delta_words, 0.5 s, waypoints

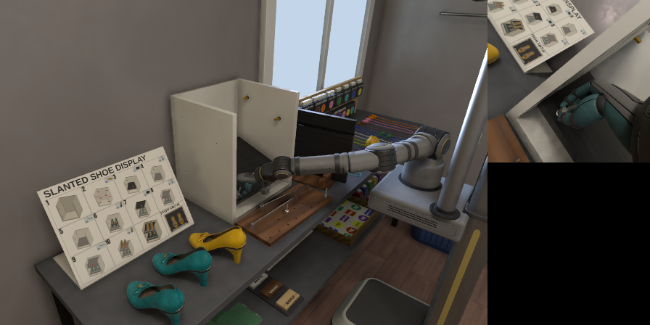R -7 676 1081, -26 95 18, -86 -31 41, 6, tips 12 29 104, 20 49 105, 5 47 106. Base. Camera 773, 1 45 89, 100 -2 0

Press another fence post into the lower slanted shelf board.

R down 10 away 3 close 6t501511496i498493498m500497499 B500500500
